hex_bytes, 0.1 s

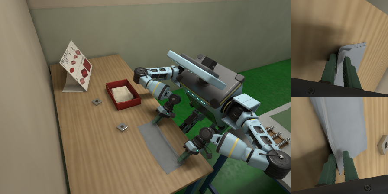R 118 865 793, -56 77 -29, -69 -63 -35, 15. L 253 865 523, -57 77 -29, -69 -64 -35, 16. Base. Camera 1688, 4 63 77, 100 -6 0

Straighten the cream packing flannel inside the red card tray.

8048047FE800800800DC58008077F7800800800DBC800800800
